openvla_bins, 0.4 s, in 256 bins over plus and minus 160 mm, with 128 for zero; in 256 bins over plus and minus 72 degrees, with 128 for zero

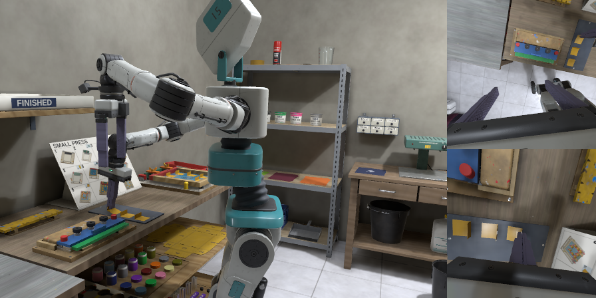R -449 224 1467, -17 96 22, -90 -24 36, 0. L -317 25 1053, -3 99 15, 7 -15 99, 128. Base. Camera 1275, 3 -99 -15

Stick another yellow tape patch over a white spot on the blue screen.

130 117 135 128 128 128 0 128 128 128 128 128 128 255 128 128 128
